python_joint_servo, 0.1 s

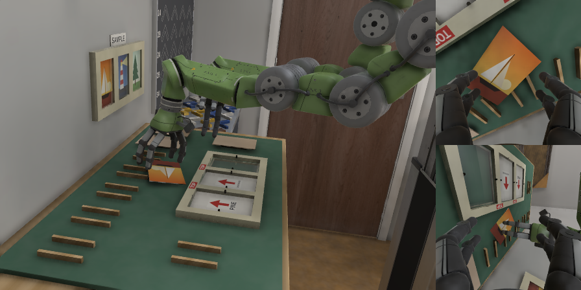R joints 27 10 68 13 118 -150 -42, 533 -217 140, 0 86 -52, 0 52 86, 107, tips 18 -61 147, 18 61 147, -18 61 146, -18 -61 146. L joints -27 37 39 18 27 -107 -60, 636 -48 61, 14 7 -99, 50 86 13, 106, tips 18 61 147, 18 -61 147, -18 -60 147, -18 61 147. Torso joints 762. Base. Camera 352 924 489, 12 -93 -35, -99 -15 7
right.servo_j([0.478, 0.169, 1.195, 0.224, 2.059, -2.619, -0.739])
right.gripper.move(0.107)
right.move_thumb(0.018, -0.061, 0.147)
right.move_index(0.018, 0.061, 0.147)
right.move_middle(-0.018, 0.061, 0.146)
right.move_ring(-0.018, -0.061, 0.146)
left.servo_j([-0.467, 0.637, 0.681, 0.322, 0.471, -1.866, -1.043])
left.gripper.move(0.106)
left.move_thumb(0.018, 0.061, 0.147)
left.move_index(0.018, -0.061, 0.147)
left.move_middle(-0.018, -0.060, 0.147)
left.move_ring(-0.018, 0.061, 0.147)
torso.move(0.762)
base.move(0.000, 0.000, 0.000)

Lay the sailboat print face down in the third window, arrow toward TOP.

right.move_index(0.018, 0.062, 0.147)
left.servo_j([-0.469, 0.627, 0.684, 0.341, 0.486, -1.885, -1.200])
left.move_middle(-0.018, -0.061, 0.147)
